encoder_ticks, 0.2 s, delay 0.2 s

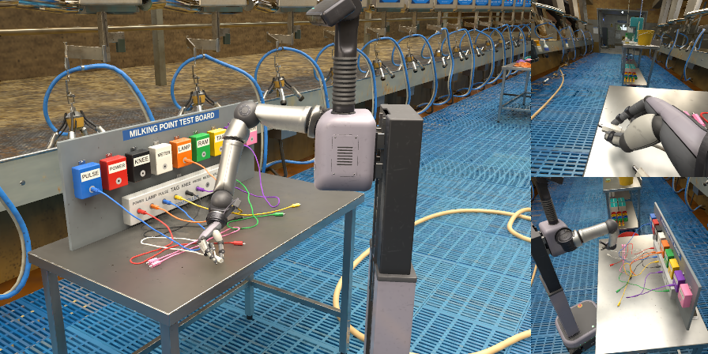R joints 100 12 28 97 -100 26 69, 402 97 849, -46 54 -71, 76 65 0, 3, tips 13 27 104, 15 50 106, 5 37 54, -8 34 49. Torso joints 820. Base. Camera 120 1473 1530, 10 -95 -30, -100 -10 0
3185,2187,2370,3150,914,2347,2835,3,13,27,104,15,50,106,5,37,54,-8,34,49,820,0,0,2048

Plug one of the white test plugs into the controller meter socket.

3207,2255,2408,3216,1000,2285,2744,0,16,39,100,16,37,102,6,38,53,-8,35,47,821,0,0,2048
